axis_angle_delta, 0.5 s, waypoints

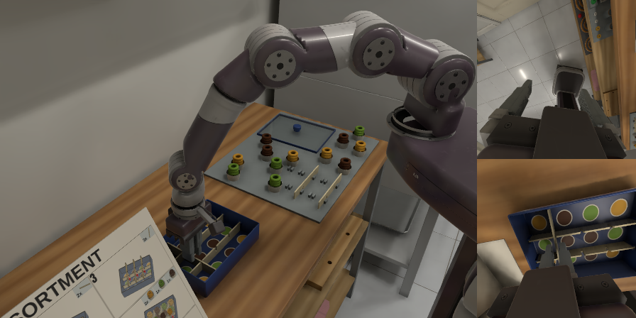R 520 -309 44, 1 0 -100, -85 -53 -1, 14. L 426 231 267, 0 0 -100, 0 -100 0, 94. Base. Camera 682 311 727, -34 -76 -56, -91 40 0

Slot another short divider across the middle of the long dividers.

right position: -4.3 -0.6 5.3; rotation: -0.03 0.03 -1.00 9.6; gripper: 4.0
left position: 0.0 0.1 0.0; rotation: -0.32 -0.94 -0.04 0.1
base: 0.0 0.0 0.0
